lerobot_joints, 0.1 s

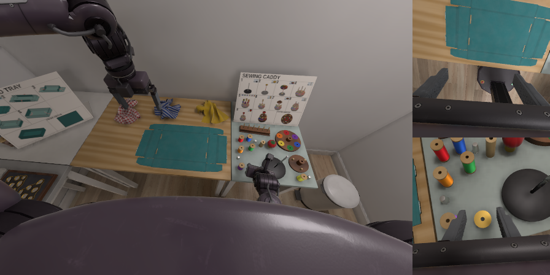R joints -36 15 -17 122 30 -48 8, 369 -233 66, 58 -14 -80, -24 -97 0, 50. L joints 139 45 -131 108 -77 30 145, 462 249 378, 0 0 -100, 0 -100 0, 110. Torso joints 790. Base. Camera 122 4 736, 52 2 -85, 5 -100 0
{"right_j1.pos": -36.5, "right_j2.pos": 15.4, "right_j3.pos": -16.7, "right_j4.pos": 122.0, "right_j5.pos": 29.6, "right_j6.pos": -48.2, "right_j7.pos": 8.4, "right_grip.pos": 46, "left_j1.pos": 138.6, "left_j2.pos": 44.6, "left_j3.pos": -131.1, "left_j4.pos": 108.1, "left_j5.pos": -76.6, "left_j6.pos": 29.8, "left_j7.pos": 144.8, "left_grip.pos": 100, "t1.pos": 790.4, "forward.pos": 0.0, "left.pos": 0.0, "turn_left.pos": 0.0}

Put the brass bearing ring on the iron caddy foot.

{"right_j1.pos": -35.8, "right_j2.pos": 14.9, "right_j3.pos": -16.3, "right_j4.pos": 119.2, "right_j5.pos": 27.8, "right_j6.pos": -46.5, "right_j7.pos": 9.9, "right_grip.pos": 46, "left_j1.pos": 138.6, "left_j2.pos": 44.6, "left_j3.pos": -131.1, "left_j4.pos": 108.0, "left_j5.pos": -76.6, "left_j6.pos": 29.8, "left_j7.pos": 144.8, "left_grip.pos": 100, "t1.pos": 790.3, "forward.pos": 0.0, "left.pos": -0.1, "turn_left.pos": 0.0}
